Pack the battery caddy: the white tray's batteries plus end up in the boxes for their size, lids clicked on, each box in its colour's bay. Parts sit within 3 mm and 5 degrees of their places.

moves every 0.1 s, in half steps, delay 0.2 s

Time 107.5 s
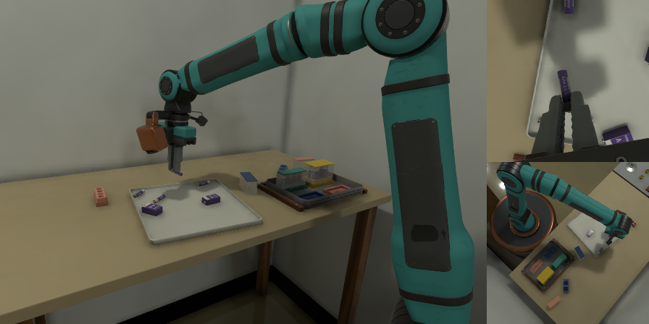C518 R450576461492599488583500443009

R425490478457496528500
R425490478457498528500
R425492478457498528500
R426494480457498528500
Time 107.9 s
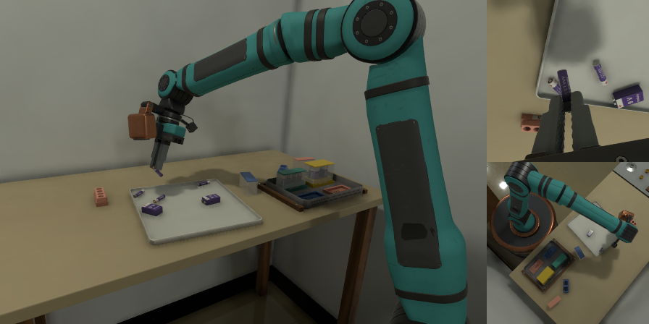C518 R439574458479592468584500445009

R427496478457498528500
R425498478457498528500
R425498478457496528500
R426500480457496528500
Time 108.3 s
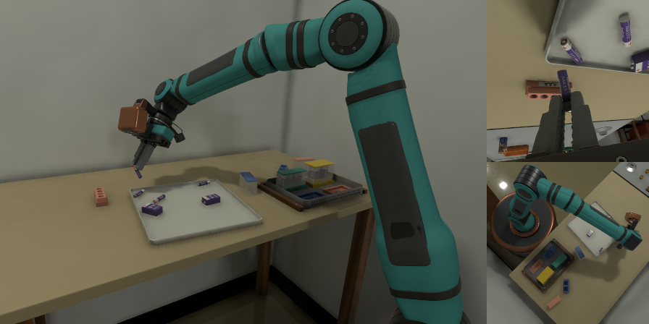C518 R427574454467578447584500446009

R428502480459498528500
R430506479462498523500
R434510480470498519500
R447514484478498513500
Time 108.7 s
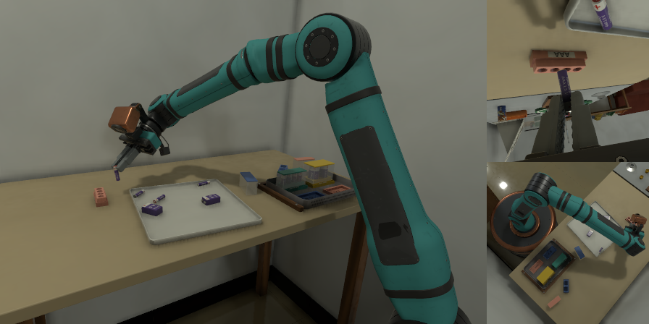C518 R415574451457558430585500448009

R462516488
R480510492
hold
hold
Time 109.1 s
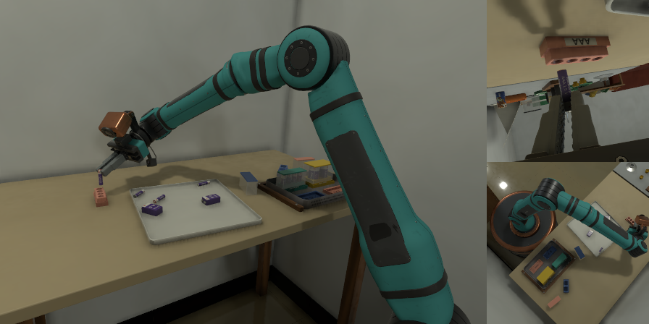C518 R406577449455546424586500449009

hold
R501502498498500500500
R501508498
R502516500
R502520500
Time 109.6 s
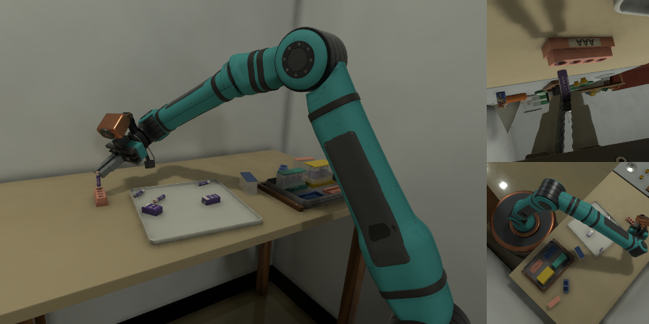C518 R405577449454546424586500449009

R502522500
R502522500
R502516500
R502512500
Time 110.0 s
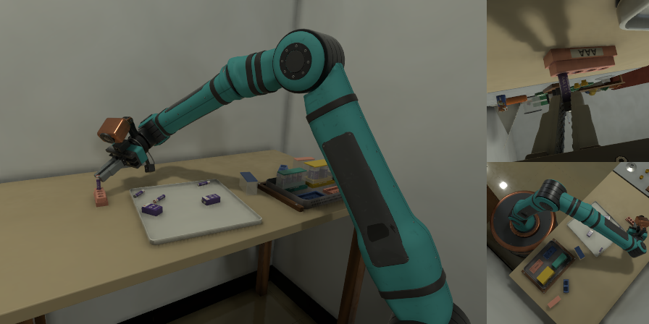C518 R405581448454545423586500449009

hold
hold
hold
hold
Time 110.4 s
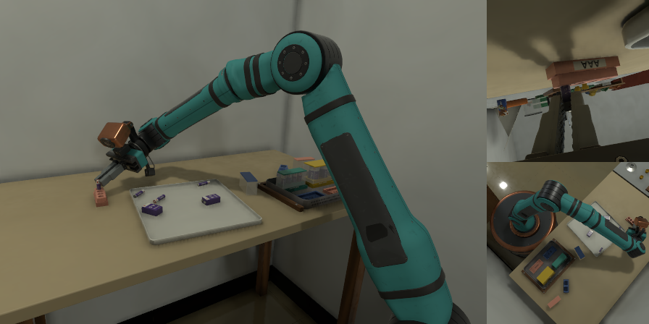C518 R405584448454545423586500449009

R502496500500500500510
R502496500500500500506
hold
hold
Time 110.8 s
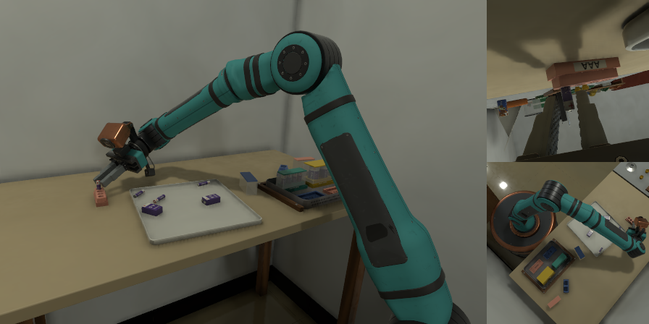C518 R405584448454545423586500449019

R505492503
R508484508
R519470518502498500500
R531454526504496499500
R550450529511490495500
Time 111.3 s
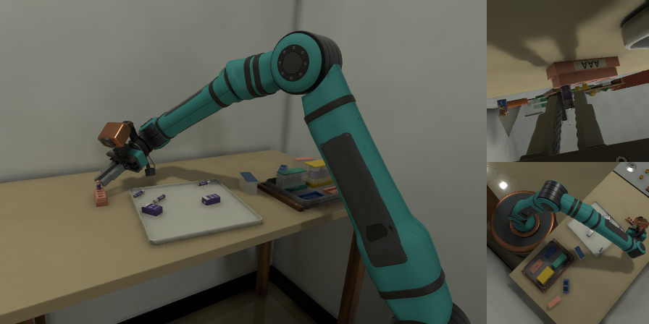C518 R405583449455545423586499449015

R573456522519480492500
R590472516526474488500
R601488510530470487500
R595506505530470487504
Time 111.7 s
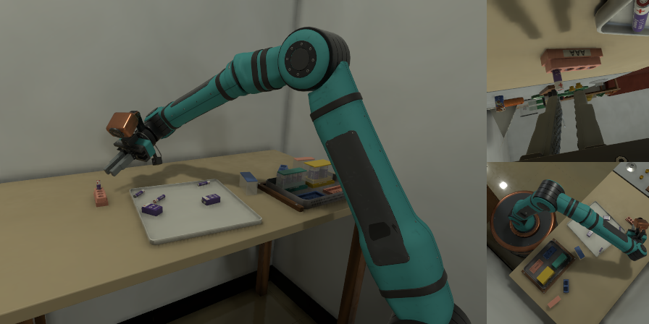C518 R412577453459550424588500453015

R582518501528472489500
R561528498521478491500
R539530499515484494500
R522524499
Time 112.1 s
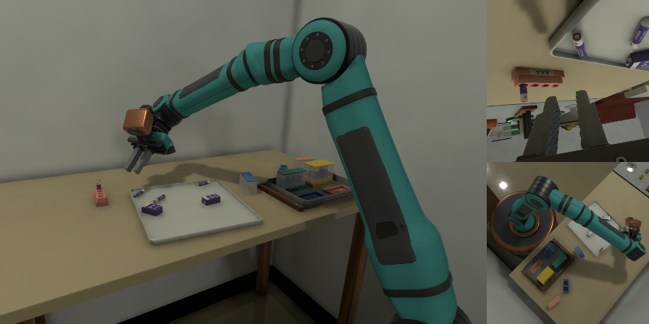C518 R427576455475564428595501468019

hold
hold
R503500497
hold
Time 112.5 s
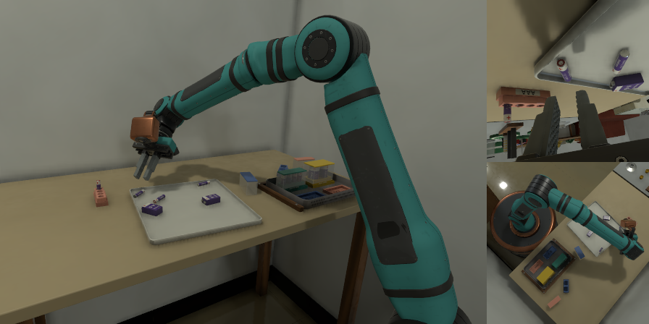C518 R432581455481569430597500474019

hold
R502506500500498500500
R502516500
R502528500500496500500
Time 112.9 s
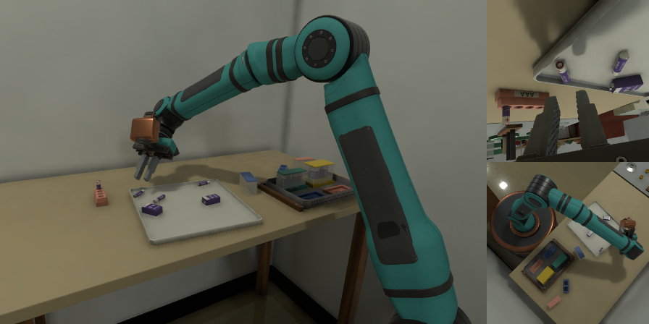C518 R432581455481569430597500474019

R502532500
R502532500
R502528500
R502520500
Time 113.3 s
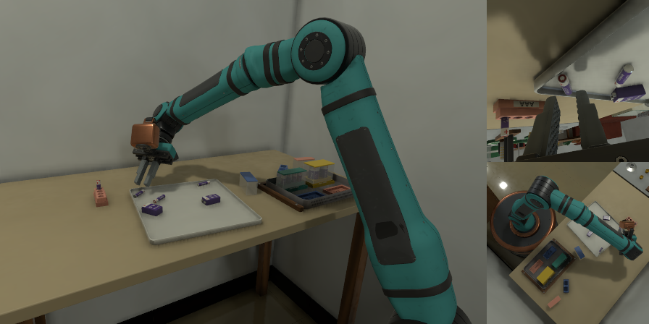C518 R432587455483569430597500476019

R502512500
R502506500
hold
R502500500500500500481
